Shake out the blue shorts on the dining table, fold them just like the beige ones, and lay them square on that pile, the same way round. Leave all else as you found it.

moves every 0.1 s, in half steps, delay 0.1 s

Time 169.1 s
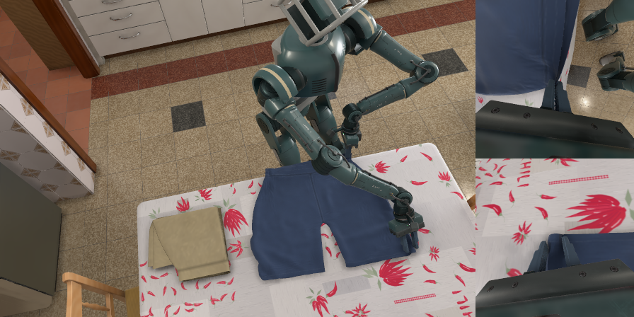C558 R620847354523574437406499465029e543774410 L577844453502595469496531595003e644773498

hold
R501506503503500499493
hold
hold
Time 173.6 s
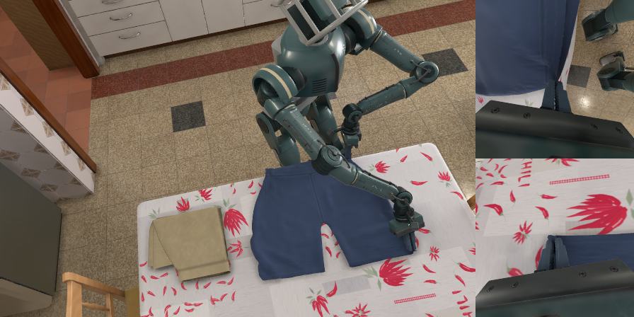C558 R620847354524574437406500465006e542774410 L577844453502595469496531595003e644773498

R499506502
hold
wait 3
R500508500
hold
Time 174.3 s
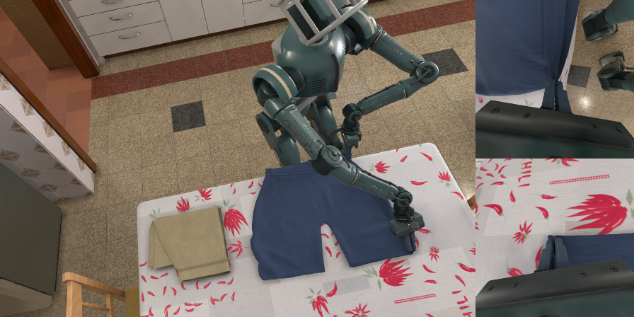C558 R620847354524574437406500465006e542774410 L577844453502595469496531595003e644773498

hold
hold
R499506502
hold
hold
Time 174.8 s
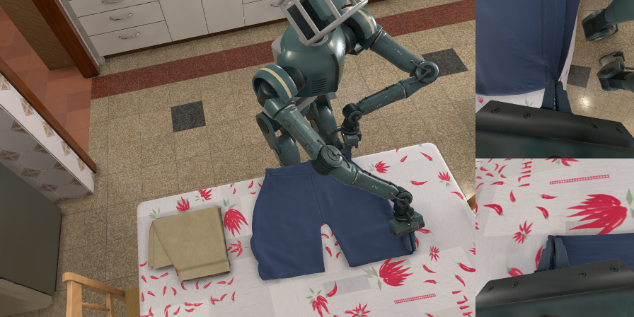C558 R620847354524574437406500465006e542774410 L577844453502595469496531595003e644773498

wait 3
R500508500
hold
hold
R499506502
hold
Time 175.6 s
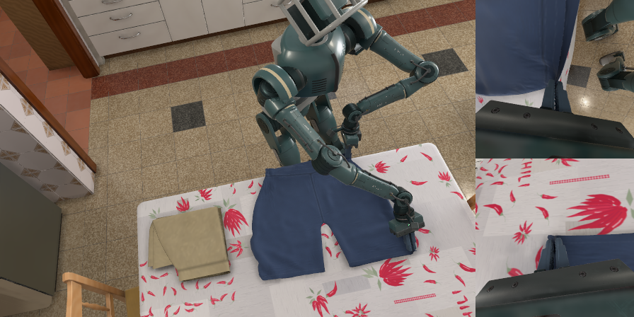C558 R620847354524574437406500465006e543774410 L577844453502595469496531595003e644773498

hold
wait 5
R496496500501500498500 L500496500498508499500
R493484500502500497500 L498490499497518498500
R492472497 L498488499494520498500
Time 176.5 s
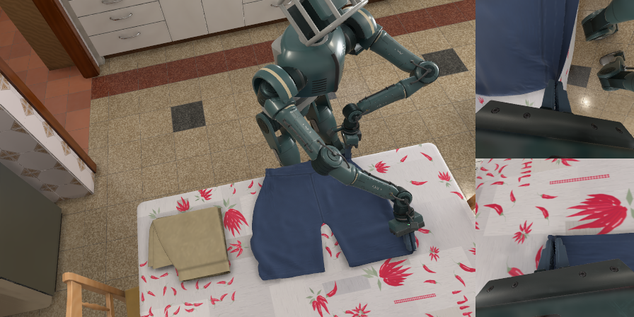C558 R620846354524574437406500465005e542773409 L577844453501595468498532595003e644773498

R493468500500500496500 L500488500494520498500
R491470499500500496495 L498488499494522498500
R489470498500502496500 L499488497494522498500
R491470499500500496500 L498486499494524498500
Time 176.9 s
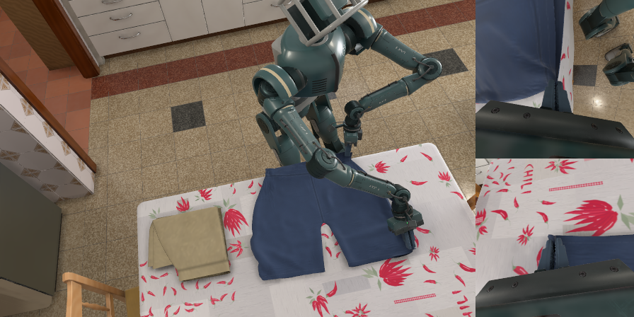C558 R618840354526574437406503465003e536769404 L576841453497593464514536592003e646769499

R491468499500500496500 L497486501492524497500
R487466499500500496500 L497486501492526497500
R486468500499500494500 L497488501492526497500
R485468497 L497488501492528497500
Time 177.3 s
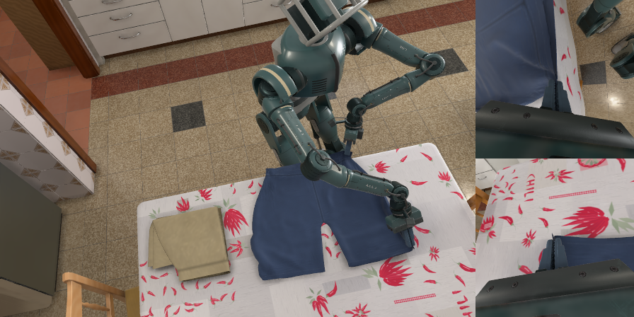C558 R616833354528573438406506465003e531764400 L576838453492591460532540586003e648765501

R485468497500500496500 L497488501493530496500
R485466497500500493500 L498488499493530496500
R482466498499500494500 L497488498491528496500
R479468499499500494500e473476487 L497488501488528492500
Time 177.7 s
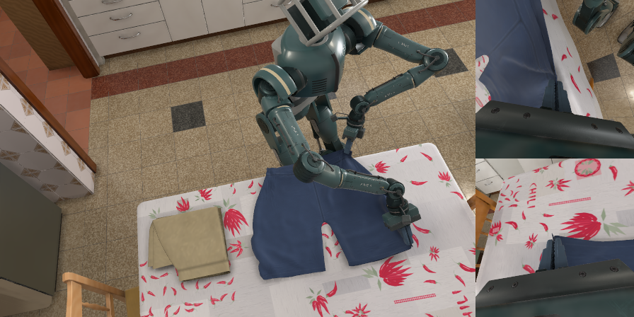C558 R612826353531571437407510465003e524760397 L575836452485589458551543574003e649761502

R479468499500502493500 L497490501488530490500
R478468498500502493500 L497490501486530489500
R476468496498500492500 L497490501486528489500
R478470498498500492500 L496490500486528489500
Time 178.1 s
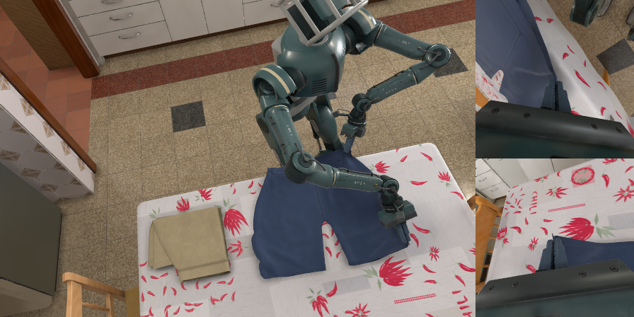C558 R607818353534569437407514466003e517756394 L575833452482586453569545556003e650757502

R478470498498500492500 L497490498488530490500
R476470496497500493500 L496490500489528488500
R475472498499500494500 L496490500486526489500
R475474498500502493500 L494492501488528490500
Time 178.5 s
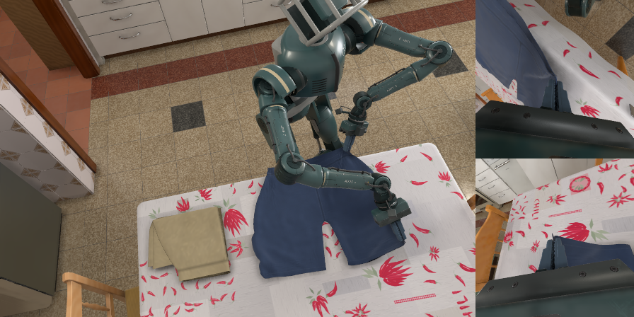C558 R602812352538566435408519466003e509753392 L574831452479583449583543535003e650753502

R475476498498502492500 L497492501488526490500
R476478496 L496494500488524490500
R476478496499500494500 L496494500489524491500
R478480498499500494500 L497494501491524492500
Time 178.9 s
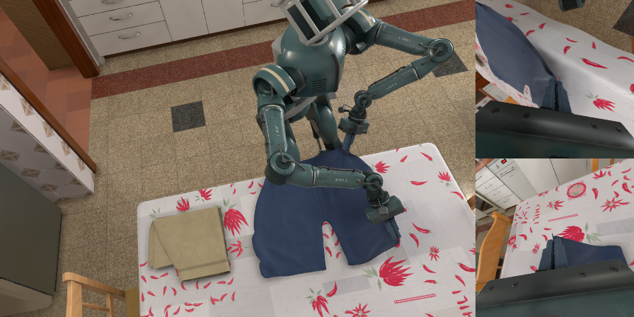C558 R596806352540564434409523466003e501751392 L573829452475580445592538514003e650750502

R477482499499500494500 L496496502491522492500
R478482498499500494500 L494496501491520492500
R478484498499500494500 L496496500491520492500
R479486499499502494500 L497496501491520492500
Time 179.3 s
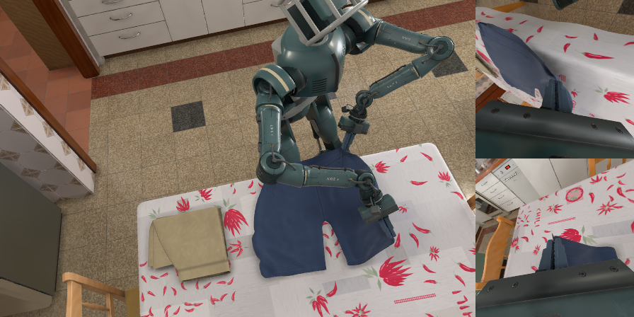C558 R591802351543561434410527466003e494750392 L572828451471578444595532495003e650747501

R479486499499502494500 L497498501490518494500
R478486498499500494500 L494498501492518495500
R479488499 L496498502493516493500
R488494500499500497500 L498498499496510495500
